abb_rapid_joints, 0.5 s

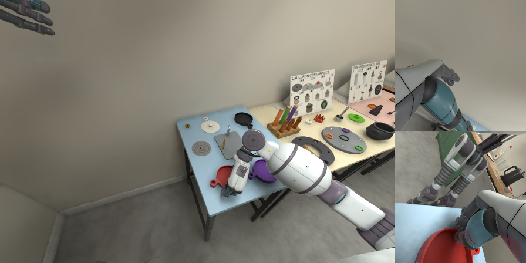R joints 32 48 -32 119 -89 97 73, 418 -183 885, 15 25 -96, -88 48 -1, 0, tips 21 48 153, 33 65 155, 8 66 153. L joints 75 61 -16 117 75 -86 108, 657 308 1470, 40 -79 -46, -76 -57 32, 119, tips 21 14 152, 30 -130 154, 6 -130 154. Torso joints 535. Base. Camera 152 -11 1516, 71 -10 -70, -13 -99 0
T_ROB_R: MoveAbsJ [31.6,48.1,-32.0,119.0,-89.0,96.9,72.7], vmax, fine, tool0;
T_ROB_R: g_MoveTo 0.0;
T_ROB_R: Set_thumb [21.1,48.1,152.7];
T_ROB_R: Set_index [33.5,65.1,154.5];
T_ROB_R: Set_middle [8.4,65.5,153.5];
T_ROB_L: MoveAbsJ [74.6,60.9,-16.3,116.9,74.6,-86.4,107.9], vmax, fine, tool0;
T_ROB_L: g_MoveTo 119.0;
T_ROB_L: Set_thumb [21.4,13.5,151.9];
T_ROB_L: Set_index [29.9,-129.6,153.6];
T_ROB_L: Set_middle [5.8,-130.1,154.5];
Set_torso [535.4];
Set_base [0.0,0.0,0.0];

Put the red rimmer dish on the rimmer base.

T_ROB_R: MoveAbsJ [34.7,49.2,-27.2,122.9,-85.5,94.3,87.4], vmax, fine, tool0;
T_ROB_R: Set_thumb [24.0,71.0,143.7];
T_ROB_R: Set_index [30.5,52.1,149.5];
T_ROB_R: Set_middle [7.4,55.5,148.4];
